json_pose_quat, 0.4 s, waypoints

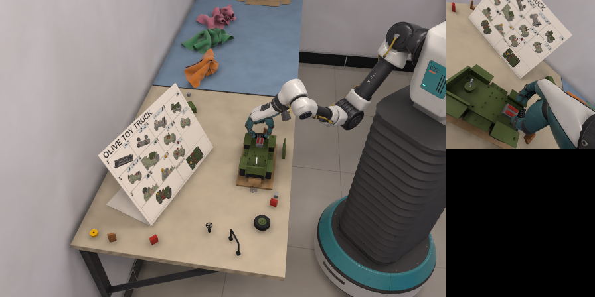R 515 -338 888, -1 0 -100, 72 -70 0, 33, tips 15 23 124, 23 69 125, 6 72 126, -10 42 58, -22 41 52. Base. Camera 1229 494 1877, -39 -60 -70, -83 56 -1
{"arm": {"position": [0.515, -0.338, 0.888], "rotation": [0.000, 0.921, 0.390, -0.005], "gripper": 0.033, "thumb": [0.015, 0.023, 0.124], "index": [0.023, 0.069, 0.125], "middle": [0.006, 0.072, 0.126], "ring": [-0.010, 0.042, 0.058], "little": [-0.022, 0.041, 0.052]}, "base": [0.000, 0.000, 0.000]}

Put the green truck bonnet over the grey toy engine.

{"arm": {"position": [0.515, -0.338, 0.890], "thumb": [0.015, 0.022, 0.124], "index": [0.023, 0.070, 0.125], "middle": [0.006, 0.071, 0.125], "ring": [-0.010, 0.041, 0.064], "little": [-0.022, 0.040, 0.058]}}
